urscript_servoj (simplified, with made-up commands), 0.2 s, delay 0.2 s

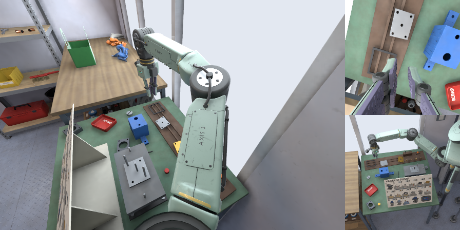R joints 22 110 -94 61 -70 96 -8, 848 109 192, -1 0 -100, -74 67 0, 17. Torso joints 609. Base. Head 0 42. Camera 240 0 585, 74 0 -67, 0 -100 0
servoj([0.3814, 1.9230, -1.6454, 1.0715, -1.2240, 1.6803, -0.1409])
rq_move(220)
set_torso([0.609])
set_base([0.000, 0.000, 0.0000])
set_head([0.0007, 0.7336])

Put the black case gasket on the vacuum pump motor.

servoj([0.2452, 1.7865, -1.7470, 0.8666, -1.2945, 1.5796, 0.0141])
set_base([0.000, 0.000, 0.0001])
